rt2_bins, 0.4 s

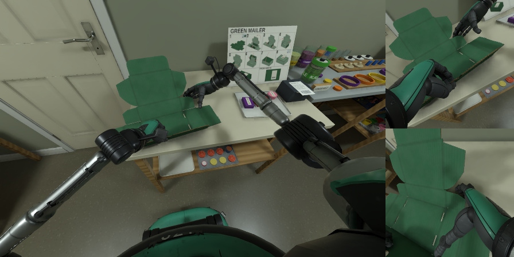R 601 -105 59, -43 65 -63, 90 26 -34, 96, tips 15 -36 107, 21 130 107, 4 130 108, -13 131 104, -30 123 86. L 424 31 51, 6 -34 -94, -99 8 -10, 0, tips 21 -45 122, 21 -59 125, 4 -58 124, -13 -54 121, -27 -55 109. Base. Head -11 45. Camera 137 -16 476, 59 -14 -79, -19 -98 3

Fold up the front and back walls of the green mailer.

0 102 150 130 143 127 123 0 128 128 128 128 128 128 128 128 128 128 128 128 128 128 128 137 129 127 129 138 152 255 129 128 127 128 128 128 128 128 128 128 128 128 128 128 128 128 128 128 128 128
